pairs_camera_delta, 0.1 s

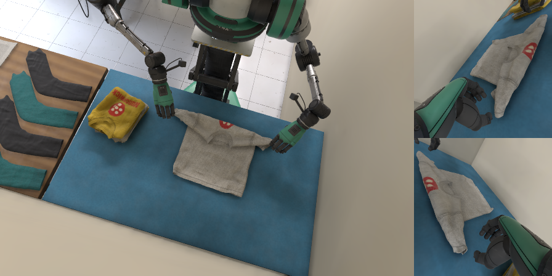R -163 -123 1061, -5 45 89, 28 86 -42, 35, tips 15 22 124, 21 72 125, 4 72 125, -13 72 121, -27 74 109. L 303 16 1056, -17 41 89, 75 -54 39, 35, tips 15 -22 124, 21 -72 126, 4 -72 125, -13 -73 122, -28 -74 109. Base. Camera 1031, 9 -35 -93

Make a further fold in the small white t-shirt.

R: position x=+3 y=-3 z=-15 rotation rx=+0.8 ry=+0.0 rz=+1.7 grip=+1 thumb thumb_x=+0 thumb_y=-1 thumb_z=+0 index index_x=+0 index_y=+0 index_z=+0 middle middle_x=+0 middle_y=+0 middle_z=+0 ring ring_x=+0 ring_y=+0 ring_z=+0 little little_x=+0 little_y=+0 little_z=+0 | L: position x=-1 y=-4 z=-16 rotation rx=+0.2 ry=-0.1 rz=-1.6 grip=+1 thumb thumb_x=+0 thumb_y=+1 thumb_z=+0 index index_x=+0 index_y=+0 index_z=+0 middle middle_x=+0 middle_y=-1 middle_z=+0 ring ring_x=+0 ring_y=+0 ring_z=+0 little little_x=+0 little_y=+0 little_z=+0 | base forward=+0 left=+0 turn_left=+0.0
